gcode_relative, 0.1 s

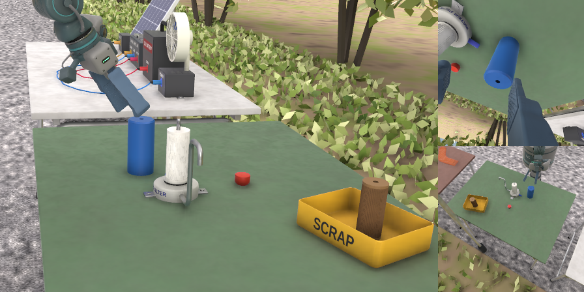R 436 253 948, 47 27 -84, -52 86 -1, 80. Camera 477 -971 1250, 13 94 -30, 99 -12 6

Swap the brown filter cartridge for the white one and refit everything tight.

G91 G1 X-1.6 Y2.2 Z-0.2 A0.0 B0.2 C0.3 S79.8
